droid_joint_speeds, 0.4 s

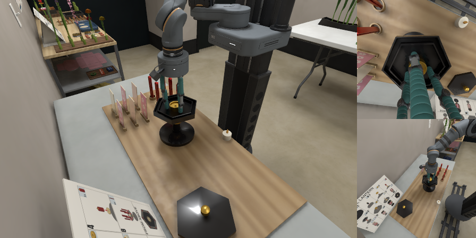R joints 50 -91 55 74 -16 59 145, 504 187 161, 0 0 -100, -88 48 0, 51. Torso joints 844. Base. Camera 809 723 594, -39 -67 -63, -85 53 -3

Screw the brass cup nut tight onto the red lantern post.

[-0.15, 0.15, -0.08, 0.18, 0.04, -0.12, -2.01, 0.60, 0.000, 0.000, 0.000, 0.000]
